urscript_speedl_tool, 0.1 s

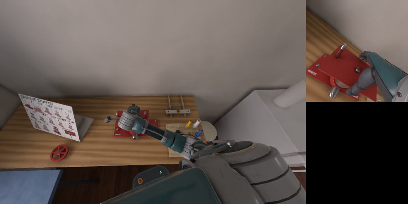R -134 643 306, -2 100 -1, -5 1 100, 96, tips 15 -9 123, 21 117 116, 4 117 118, -13 117 116, -28 112 97. Base. Camera 839, 0 83 56, 100 0 0

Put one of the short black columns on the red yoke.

speedl(in_tool([-0.013, -0.020, -0.100, 0.00, -0.01, -0.26]), a=5)
rq_move(0)
set_thumb([0.000, -0.026, -0.012])
set_index([0.000, 0.000, 0.000])
set_middle([0.000, 0.000, 0.000])
set_ring([0.000, 0.000, 0.000])
set_little([0.000, -0.015, 0.006])
set_base([0.000, 0.000, 0.00])
